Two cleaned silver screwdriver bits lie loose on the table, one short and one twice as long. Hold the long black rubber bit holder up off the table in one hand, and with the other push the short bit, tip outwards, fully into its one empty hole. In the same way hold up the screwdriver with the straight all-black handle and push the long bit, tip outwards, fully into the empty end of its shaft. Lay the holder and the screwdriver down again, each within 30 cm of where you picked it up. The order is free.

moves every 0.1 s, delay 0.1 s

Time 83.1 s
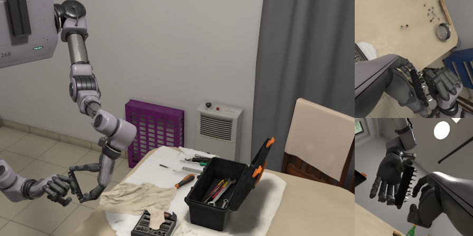C529 R419730532583539461538408488007t515531608i522562610m505544574r489540566l473537559e319713612 L421726545408540498465422552087t513507624i525400624m505410625r486413621l464413609e415682630

R501503505i500499500
R502502504
R502502504
R501502503499500500500 Lt504484503m500501500
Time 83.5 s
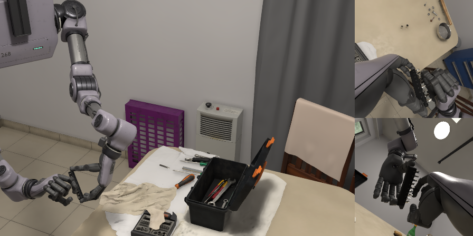C529 R420731534583539461538408488007t515531608i522562610m505544574r489540566l473537559e319714613 L422726545408540498465422551087t512507624i525400624m505410625r486413621l464413609e415682630

hold
R500501501i500498499
hold
R500499499
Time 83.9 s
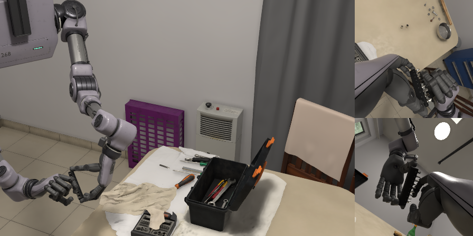C529 R420731534583539461538408488007t515531608i522562610m505544574r489540566l473537559e319714613 L422726545408540498465422551087t513507624i525400624m505410625r486413621l464413609e415682630

R499497496
R498495492
R498495491
R498495493
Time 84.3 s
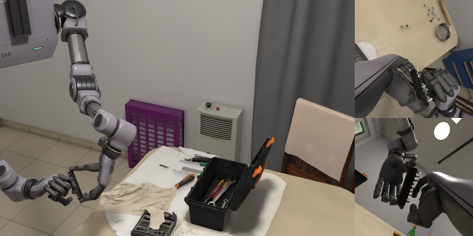C529 R419730532583539461538408488006t515531608i522561609m505544574r489540566l473537559e319713611 L421726545408540498465422552087t514507624i525400624m505410625r486413621l464413609e415682630

R498497495i500501500 L500500500
R499498497
Lt501485502
hold
